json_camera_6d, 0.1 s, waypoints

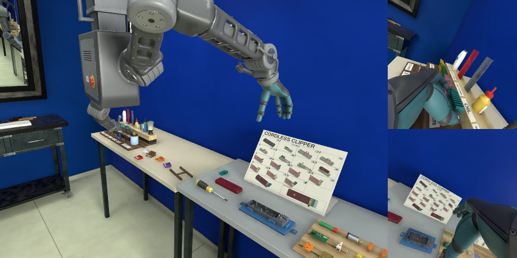R 266 -44 820, -3 95 30, 83 -14 54, 96, tips 15 -12 123, 21 106 124, 4 106 125, -13 107 122. L -543 -7 1942, 62 29 73, 69 23 -68, 28, tips 15 -17 124, 15 -75 125, 6 -45 63, -10 -43 55. Base. Camera 1534, 3 -95 -30
{"right": {"position": [0.266, -0.044, 0.820], "rotation": [-0.554, -0.266, 0.789, 0.832, -0.138, 0.538], "gripper": 0.096, "thumb": [0.015, -0.012, 0.123], "index": [0.021, 0.106, 0.124], "middle": [0.004, 0.106, 0.125], "ring": [-0.013, 0.107, 0.122]}, "left": {"position": [-0.543, -0.007, 1.942], "rotation": [0.369, -0.928, 0.055, 0.690, 0.234, -0.685], "gripper": 0.028, "thumb": [0.015, -0.017, 0.124], "index": [0.015, -0.075, 0.125], "middle": [0.006, -0.045, 0.063], "ring": [-0.010, -0.043, 0.055]}, "base": [0.000, 0.000, 0.000]}

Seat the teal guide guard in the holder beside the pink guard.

{"right": {"position": [0.266, -0.044, 0.820], "rotation": [-0.554, -0.266, 0.789, 0.832, -0.138, 0.538], "gripper": 0.096, "thumb": [0.015, -0.012, 0.123], "index": [0.021, 0.106, 0.124], "middle": [0.004, 0.106, 0.125], "ring": [-0.013, 0.107, 0.122]}, "left": {"position": [-0.544, 0.001, 1.945], "rotation": [0.375, -0.926, 0.048, 0.690, 0.244, -0.681], "gripper": 0.013, "thumb": [0.015, -0.030, 0.122], "index": [0.016, -0.062, 0.123], "middle": [0.006, -0.044, 0.063], "ring": [-0.010, -0.042, 0.056]}, "base": [0.000, 0.000, 0.000]}
